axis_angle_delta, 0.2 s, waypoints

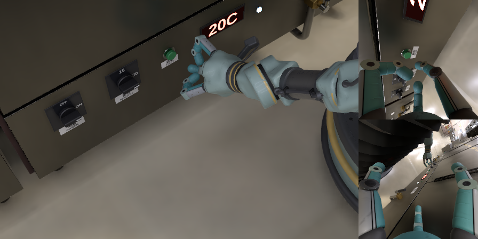R 338 -84 582, -20 89 -41, 84 37 39, 142, tips 0 -82 147, 71 41 147, -71 41 147. L 382 457 354, 83 12 -55, -30 -73 -62, 9, tips 0 0 147, 16 -10 108, -16 -10 108. Camera -202 855 1195, 48 -29 -82, -57 -82 -5

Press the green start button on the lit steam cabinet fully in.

right position: 0.0 0.0 0.0
left position: 0.0 0.0 0.1; rotation: -0.75 -0.55 -0.35 0.1; gripper: 1.0; thumb: 0.0 -0.1 0.0; index: 0.0 0.0 0.1; middle: 0.0 0.0 0.0
